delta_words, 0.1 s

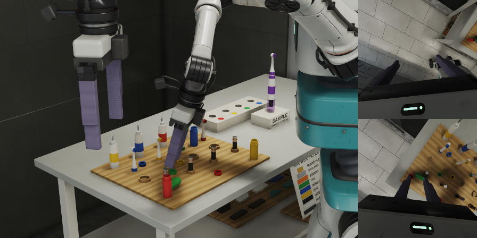R -31 660 1425, -27 96 8, 28 0 96, 43. L -135 377 954, 0 100 0, 17 0 99, 128. Base. Camera 769, -1 36 93, 100 2 0

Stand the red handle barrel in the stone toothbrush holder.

R left 12 down 10 near 18 tipnear 2 cw 2 tipright 5 L right 0 B500500500
